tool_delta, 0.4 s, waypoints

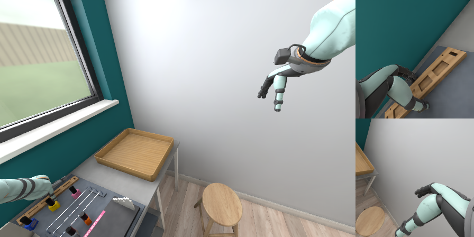R 273 138 335, 0 100 0, 16 0 99, 81, tips 13 -10 103, 18 89 104, 3 90 105. L -683 674 337, 0 100 0, 91 0 -42, 56, tips 12 -5 105, 18 -73 105, 4 -74 106. Base. Head 9 27. Camera 696, -1 51 86, 100 1 0

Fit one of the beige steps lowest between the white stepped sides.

R500500500 L500500500500500500477t502487500i500510500m500511500 B500500500
